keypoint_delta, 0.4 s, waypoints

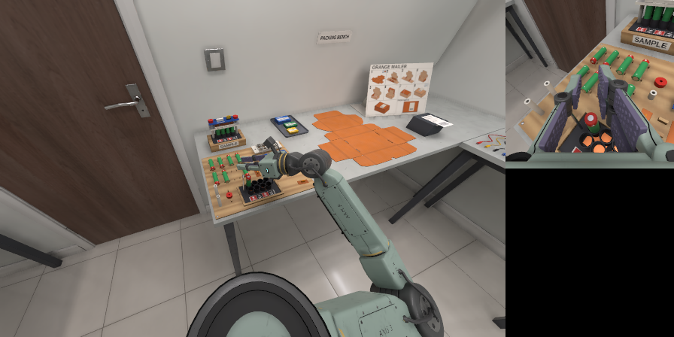R -30 403 435, -79 43 44, 54 15 83, 22. Base. Head 4 44. Camera 517, 0 70 72, 100 0 0

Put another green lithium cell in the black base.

R435481531555579491570582477 B500500500 E499500
